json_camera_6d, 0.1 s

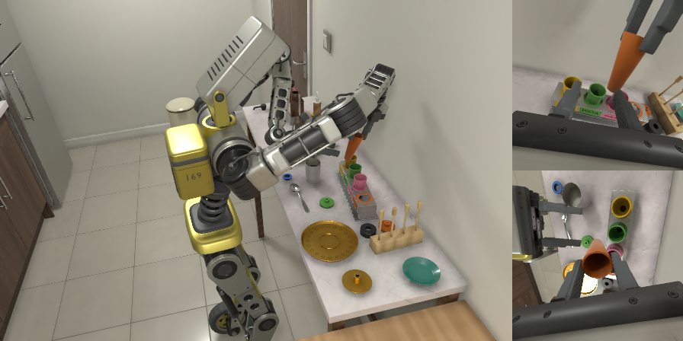R 328 -113 1302, -21 79 57, 91 -6 41, 42. L 263 -73 1368, 96 20 19, 7 50 -86, 50. Base. Camera 923, -8 -81 -58
{"right": {"position": [0.328, -0.113, 1.302], "rotation": [-0.357, -0.607, 0.710, 0.911, -0.057, 0.408], "gripper": 0.042}, "left": {"position": [0.263, -0.073, 1.368], "rotation": [0.267, -0.844, -0.466, 0.070, 0.499, -0.864], "gripper": 0.050}, "base": [0.000, 0.000, 0.000]}

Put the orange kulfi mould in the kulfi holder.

{"right": {"position": [0.335, -0.098, 1.266], "rotation": [-0.477, -0.553, 0.683, 0.869, -0.182, 0.460], "gripper": 0.038}, "left": {"position": [0.259, -0.088, 1.378], "rotation": [0.282, -0.892, -0.354, 0.183, 0.413, -0.892], "gripper": 0.050}, "base": [0.000, 0.000, 0.000]}
